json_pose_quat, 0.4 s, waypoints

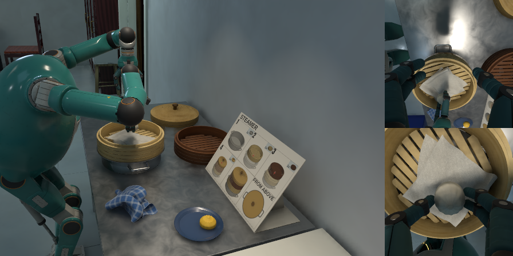R 363 -172 181, 0 0 -100, -28 -96 0, 45, tips 0 -31 145, 12 31 147, -12 31 147. L 391 22 298, 0 0 -100, 100 -8 0, 79, tips 0 49 145, 12 -47 147, -12 -47 147. Base. Camera 132 -1428 764, 35 84 -42, 93 -36 6
{"right": {"position": [0.363, -0.172, 0.181], "rotation": [0.000, 0.990, -0.143, 0.000], "gripper": 0.045, "thumb": [0.000, -0.031, 0.145], "index": [0.012, 0.031, 0.147], "middle": [-0.012, 0.031, 0.147]}, "left": {"position": [0.391, 0.022, 0.298], "rotation": [0.001, -0.735, -0.678, 0.000], "gripper": 0.079, "thumb": [0.000, 0.049, 0.145], "index": [0.012, -0.047, 0.147], "middle": [-0.012, -0.047, 0.147]}, "base": [0.000, 0.000, 0.000]}

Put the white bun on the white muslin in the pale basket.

{"right": {"position": [0.365, -0.172, 0.161], "gripper": 0.030, "thumb": [0.000, -0.026, 0.144], "index": [0.012, 0.026, 0.146], "middle": [-0.012, 0.027, 0.146]}, "left": {"position": [0.390, 0.022, 0.299], "middle": [-0.012, -0.048, 0.147]}}
